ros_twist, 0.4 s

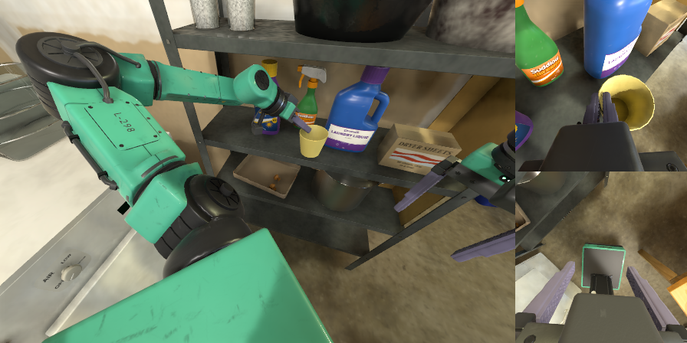R 388 47 443, 0 0 -100, 0 -100 0, 80. L 436 409 397, 74 -12 -66, 2 -98 20, 4. Camera 89 72 708, 31 59 -75, 89 -46 0

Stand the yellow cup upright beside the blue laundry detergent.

right_twist: {linear: {x: 0.000, y: 0.000, z: 0.000}, angular: {x: 0.00, y: 0.00, z: 0.00}}
right_gripper: {position: 0.080}
left_twist: {linear: {x: 0.037, y: 0.134, z: -0.046}, angular: {x: 0.07, y: 0.11, z: 0.34}}
left_gripper: {position: 0.000}
